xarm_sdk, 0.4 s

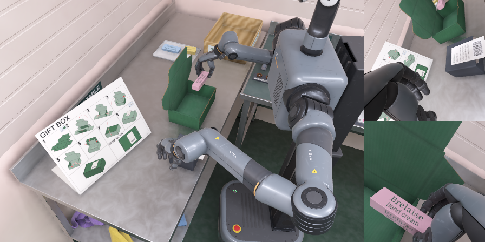R 373 -370 126, 1 16 -99, 93 -36 -4, 31, tips 17 23 123, 26 71 125, 6 70 125, -14 65 121. L 486 227 209, 24 11 -97, -38 93 1, 31, tips 17 -23 124, 26 -70 125, 6 -70 124, -15 -70 121. Base. Camera 399 843 1099, 5 -67 -74, -100 -7 0
right.set_servo_cartesian([373.4, -369.8, 126.0, -177.5, -8.7, 68.7])
right.set_gripper_position(270)
right.move_thumb(16.5, 23.5, 123.2)
right.move_index(25.7, 70.9, 124.5)
right.move_middle(5.6, 70.2, 124.6)
right.move_ring(-14.2, 65.1, 121.0)
left.set_servo_cartesian([486.4, 227.2, 209.3, 179.5, 15.2, -157.9])
left.set_gripper_position(272)
left.move_thumb(17.2, -23.1, 123.7)
left.move_index(25.6, -70.3, 124.9)
left.move_middle(5.6, -70.3, 124.4)
left.move_ring(-14.7, -70.1, 120.9)
base.move(0.0, 0.0, 0.0)

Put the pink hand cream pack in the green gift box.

right.set_servo_cartesian([406.6, -277.2, 128.5, -177.3, -8.8, 73.4])
right.set_gripper_position(138)
right.move_thumb(18.3, 36.4, 119.9)
right.move_index(24.8, 62.0, 122.6)
right.move_middle(5.6, 64.8, 123.3)
right.move_ring(-14.4, 65.9, 121.0)
left.set_servo_cartesian([486.5, 227.4, 209.5, 179.5, 15.2, -157.9])
left.set_gripper_position(274)
left.move_thumb(17.3, -23.2, 123.7)
left.move_index(25.6, -69.8, 124.8)
left.move_middle(5.6, -70.1, 124.8)
left.move_ring(-14.9, -70.8, 120.9)
